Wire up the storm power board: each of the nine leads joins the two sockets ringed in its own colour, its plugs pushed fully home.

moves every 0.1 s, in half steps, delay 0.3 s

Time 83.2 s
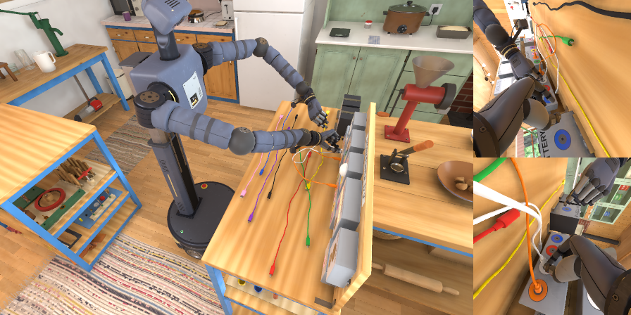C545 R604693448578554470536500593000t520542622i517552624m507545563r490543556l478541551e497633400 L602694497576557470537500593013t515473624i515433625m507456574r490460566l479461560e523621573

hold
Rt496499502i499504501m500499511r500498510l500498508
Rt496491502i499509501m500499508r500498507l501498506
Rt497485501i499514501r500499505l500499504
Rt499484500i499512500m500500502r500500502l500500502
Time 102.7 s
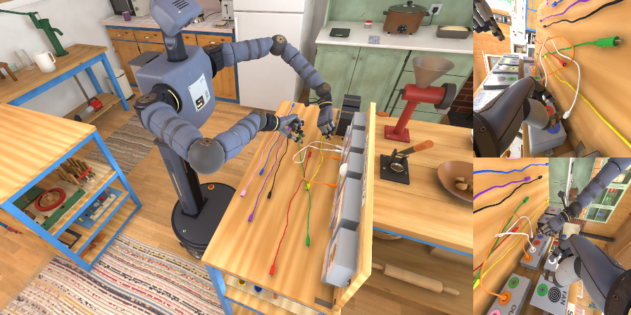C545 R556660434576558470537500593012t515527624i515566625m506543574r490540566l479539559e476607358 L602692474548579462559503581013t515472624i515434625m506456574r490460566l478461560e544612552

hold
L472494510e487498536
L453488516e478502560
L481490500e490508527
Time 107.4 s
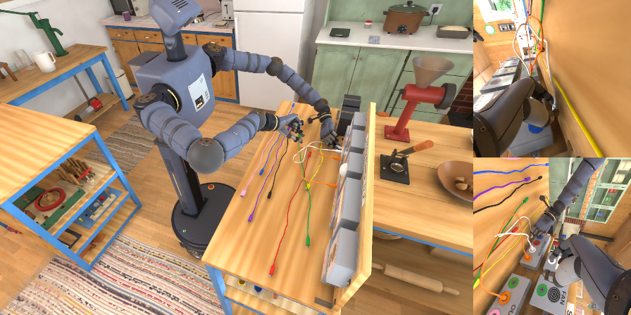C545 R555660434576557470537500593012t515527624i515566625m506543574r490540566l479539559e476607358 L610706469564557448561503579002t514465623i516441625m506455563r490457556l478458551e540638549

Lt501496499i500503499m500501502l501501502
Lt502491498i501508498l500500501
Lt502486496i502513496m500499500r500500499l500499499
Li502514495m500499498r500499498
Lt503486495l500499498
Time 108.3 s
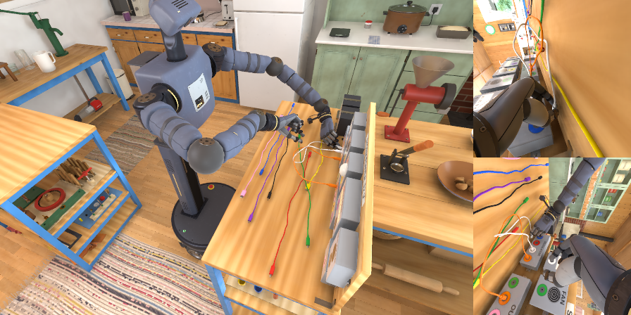C545 R555660434576557470537500593012t515527624i515566625m506543574r490540566l479539559e476608358 L610706469564557448561503579000t514464623i516441624m507455564r490457557l478458552e540638549

L501510502494500506500t502494498i501508498
L503508501493500509500t502495499i501506498
L501506502493500509500t503496499i501505498
L500506500496500506500t504497500i501505499m500501501r499500501
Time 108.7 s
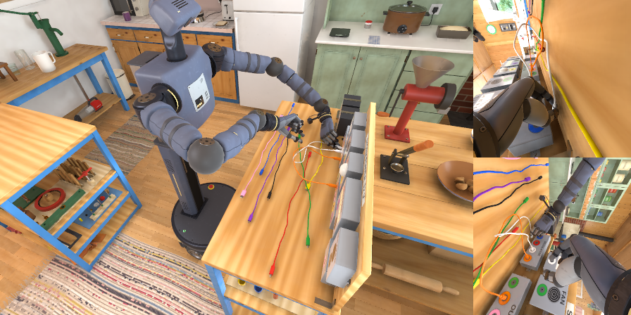C545 R555660434576557470537500593012t515527624i515566625m506543574r490540566l479539559e476608358 L610706469563557447561505579001t514464623i516441625m507455563r490457556l478458551e540638549

Li501504499l501501501
Lt504498500i500504499m500501502r500501502
Lm500500502l501501502
Lt504497499i500506498m500500502r500501502
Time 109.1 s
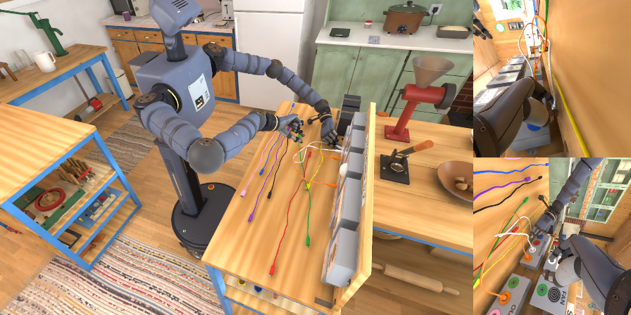C545 R555660434576557470537500593012t515527624i515566625m506543574r490540566l479539559e476607358 L610706469561556444561512579001t513464623i516440625m507455563r490457556l478458551e539640548

Lt505492497i502511496
Lt506487495i503516494m500500499r500500499l500499499
L500506500t506486495r500499498
Lm500499498r500499498l500499498
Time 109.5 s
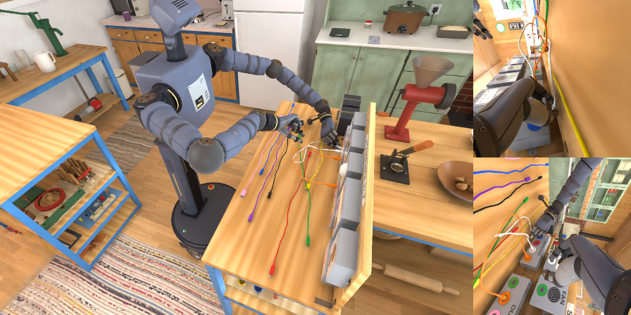C545 R555660434576557470537500593012t515527624i515566625m506543574r490540566l479539559e476607358 L610706469561556444561512579001t513464623i516440625m507456566r490458559l479459553e539640548

Lm500499498r500499498
hold
R501500497 L496506501
R501500485 L477496508
R502502470 L457480515
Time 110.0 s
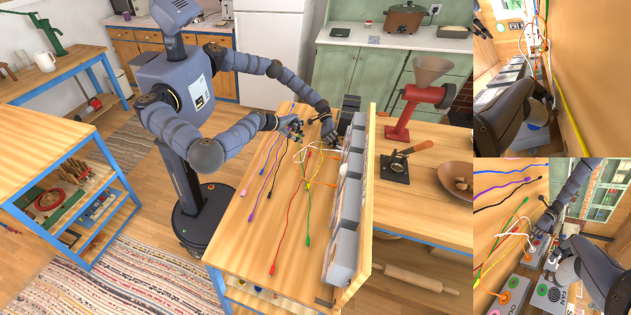C545 R555660434576557470537500593012t515527624i515566625m506543574r490540566l479539559e476607358 L610706469561556444561513579000t513463623i516441625m507455563r490457557l478458551e539640548

R500500458 L456446509500498500500
R498498450 L465414495502496499500t503491497i501509497
R499500443 L461404484504494499500t501495499i500505499
R504502439 L452408476504490499500
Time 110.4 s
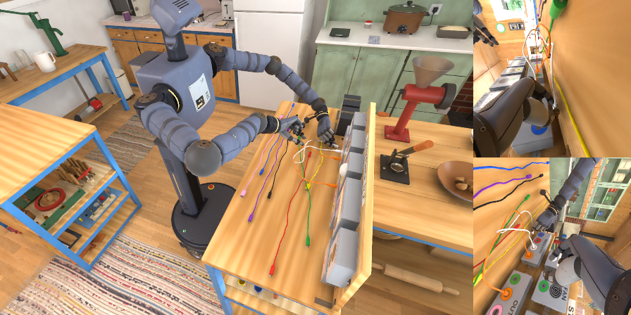C545 R556660430576558470537500593012t515527624i515566625m506543574r490540566l479539559e474607356 L605703471561557445560512579001t516464623i516442625m507455563r490457556l478458551e538638554

R511504439 L447412474504488499500t500495499
R516504444e477486489 L442414472504488499500t500494498i501507498
R529506456 L437420465506488498500
R540508467 L433428458507486496500
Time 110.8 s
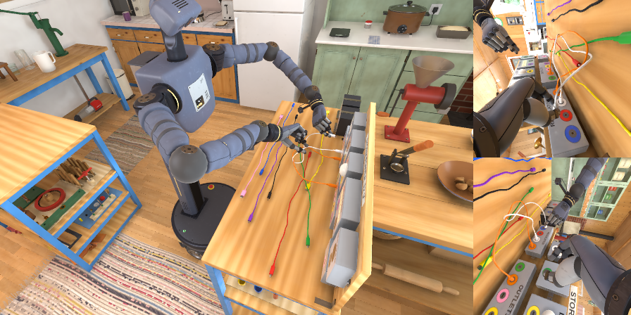C545 R556660418576557470537500593012t515527624i515566625m506543574r490540566l479539559e466606351 L596683467565557450555510583002t517465624i516441625m507455563r490457556l478458551e536625566

R543510477 L430438446507482496500t500492498i501507498
R542510481 L439450441508478497500t500493498e517406439
R538510483 L486474448508484497500t500492498i501508498e521444431
R533510486 L537498455506492498500t500494498i501507498e523482437
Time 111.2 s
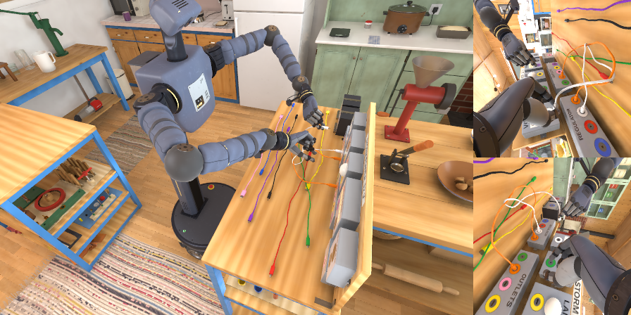C545 R563662409576557469537500593012t515527624i515566625m506543574r490540566l479539559e464604350 L582667460571557460546505588002t516465624i516441625m507455563r490457556l478458551e536606568

R530508490 L562510464e521508450
R527508493 L560516473e517520464
R521504493 L549514481t501491498i501508497e512518475
R514504493 L533508486499500498500t501493498i501507498
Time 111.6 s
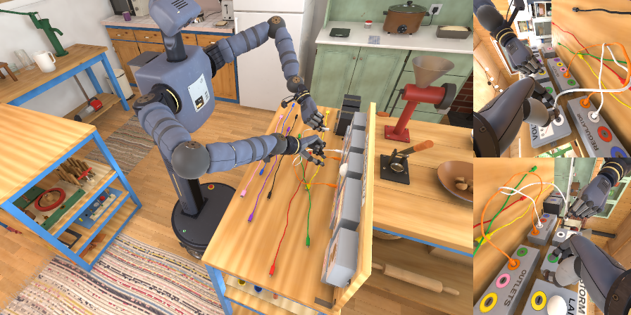C545 R571664405576558470537500593012t515527624i515566625m506543574r490540566l479539559e468604352 L582662449576558470537500593002t515465624i516441625m507455563r490457556l478458551e540593555

L516502492i501506498
L504500499
Li501507498
hold
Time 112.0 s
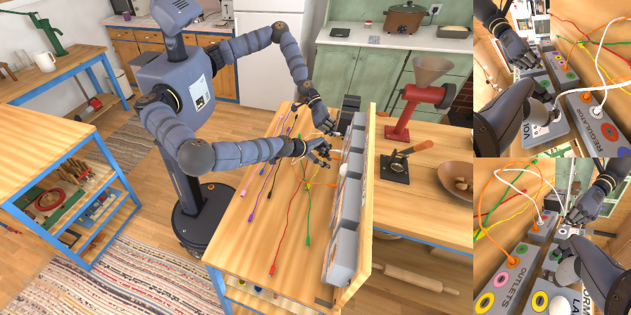C545 R576665404576557470537500593012t515527624i515566625m506543574r490540566l479539559e470605354 L592665445576558470537500593002t515465624i516441625m507455563r490457556l478458551e543597548

hold
R500500500 L507498496501502504500
L516496492503506509500
L519496493503506508500
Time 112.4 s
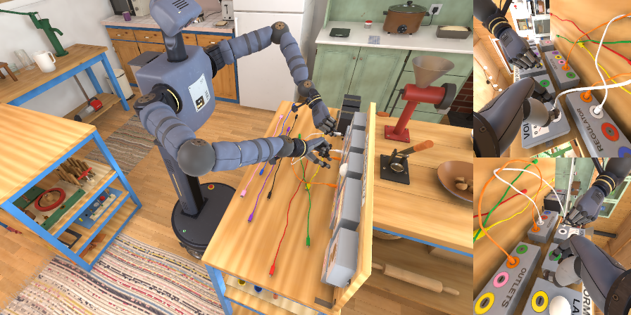C545 R575665404576557470537500593012t515527624i515566625m506543574r490540566l479539559e471605354 L592665445576557469537500593002t515464624i516441625m507455563r490457556l478458551e543597548

L517498494
L513500495
L513498495
L511500496
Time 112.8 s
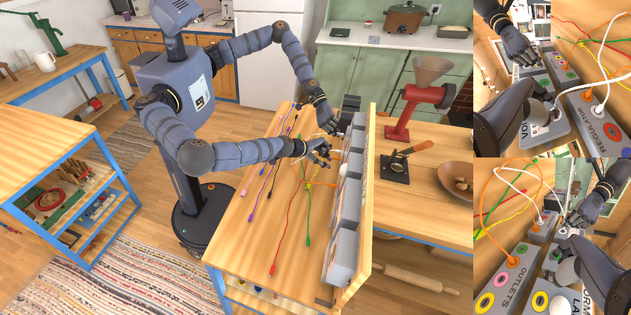C545 R575665404576557470537500593012t515527624i515566625m506543574r490540566l479539559e471605354 L595665444572561468540500592002t515464624i516441625m507455563r490457556l478458551e544595545

L512500498t500493498i501508497
L512500498t499491498i501510497
L510500499500500500500t499490497i502511496
Lt499488496i502513496
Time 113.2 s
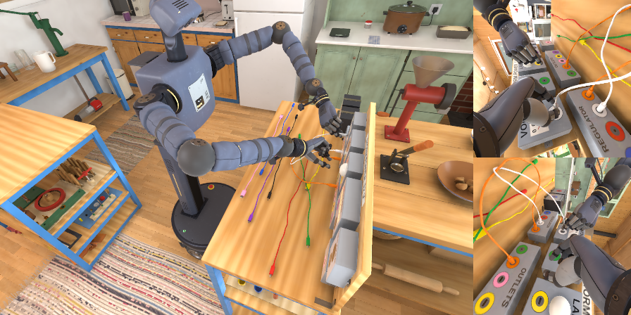C545 R575665404576557470537500593012t515527624i515566625m506543574r490540566l479539559e471605354 L597665443572561468540500591001t516464624i516441625m507455563r490457556l478458551e544596543

Lt499486495i503515494
Lt499484494i503517493
L510500499t499482493i503519492
L512502498
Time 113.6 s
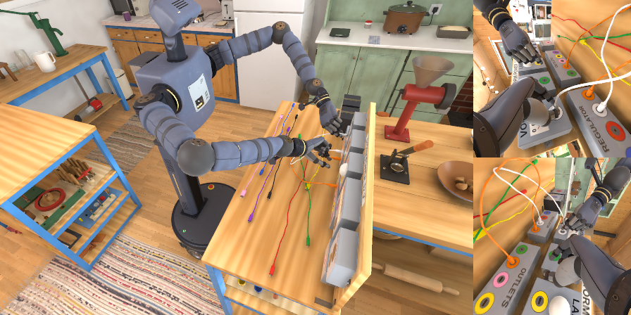C545 R575665404576557470537500593012t515527624i515566625m506543574r490540566l479539559e471605354 L598665443572562468541501591000t516464624i516442625m507455563r490457556l478458551e544596543

L512502498
L514502497
hold
hold
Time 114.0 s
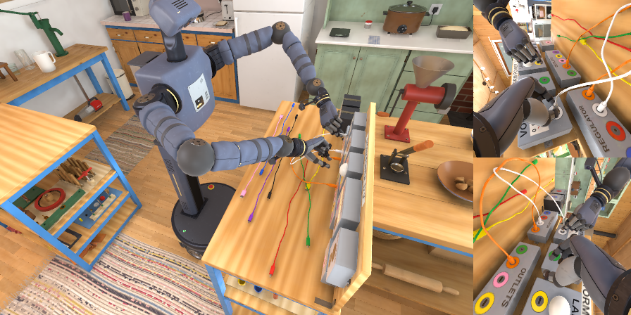C545 R575665404576557470537500593012t515527624i515566625m506543574r490540566l479539559e471605354 L598665443572562467541501591000t516463624i516442625m507455563r490457556l478458551e544596542

hold
hold
L515502499
hold
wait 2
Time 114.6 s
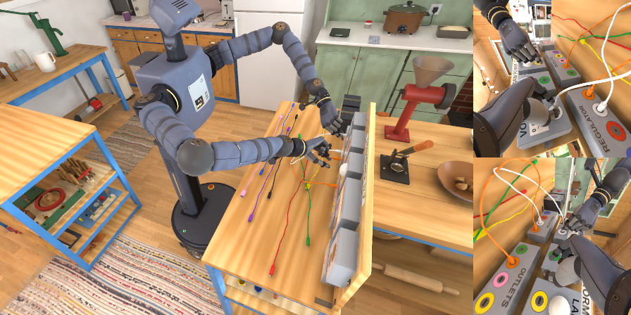C545 R575665404576557469537500593012t515527624i515566625m506543574r490540566l479539559e471605354 L598665443572562467541501591000t516463624i516442625m507455563r490457556l478458551e544596542

L512502498
L510504499t498484494i503518493
L508504499t498485495i503516494
L506504500t498486495
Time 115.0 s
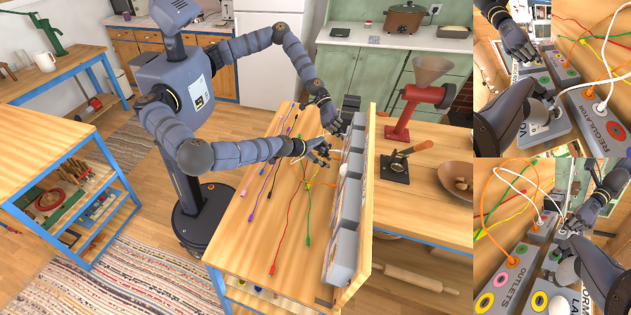C545 R575665404576557469537500593012t515527624i515566625m506543574r490540566l479539559e471605354 L598665443572562467541501591000t516463624i516442625m507455563r490457556l478458551e544596542

Li503515494
Lt498487495
Li502514495
hold
